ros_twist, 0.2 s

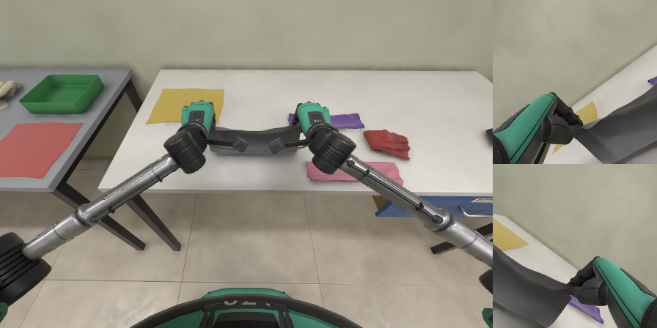R 547 -144 966, 55 1 -84, 84 0 55, 0, tips 17 47 124, 23 53 127, 6 46 126, -12 46 122, -28 49 109. L 549 102 968, 56 1 -83, -83 -1 -56, 0, tips 15 -41 125, 22 -50 125, 5 -47 126, -12 -47 122, -27 -49 109. Base. Head 0 49. Camera 104 0 1360, 61 0 -79, 0 -100 0

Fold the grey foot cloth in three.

right_twist: {linear: {x: 0.073, y: -0.001, z: 0.073}, angular: {x: 0.00, y: 0.12, z: 0.00}}
right_gripper: {position: 0.000}
right_thumb: {thumb_x: 0.000, thumb_y: 0.000, thumb_z: 0.000}
right_index: {index_x: 0.000, index_y: 0.000, index_z: 0.000}
right_middle: {middle_x: 0.000, middle_y: 0.000, middle_z: 0.000}
right_ring: {ring_x: 0.000, ring_y: 0.000, ring_z: 0.000}
right_little: {little_x: 0.000, little_y: 0.000, little_z: 0.000}
left_twist: {linear: {x: 0.072, y: -0.001, z: 0.077}, angular: {x: -0.04, y: 0.11, z: 0.00}}
left_gripper: {position: 0.000}
left_thumb: {thumb_x: 0.000, thumb_y: 0.000, thumb_z: 0.000}
left_index: {index_x: 0.000, index_y: 0.000, index_z: 0.000}
left_middle: {middle_x: 0.000, middle_y: 0.000, middle_z: 0.000}
left_ring: {ring_x: 0.000, ring_y: 0.000, ring_z: 0.000}
left_little: {little_x: 0.000, little_y: 0.000, little_z: 0.000}
cmd_vel: {linear: {x: 0.000, y: 0.000}, angular: {z: 0.00}}
head: {pan: 0.00, tilt: 0.00}
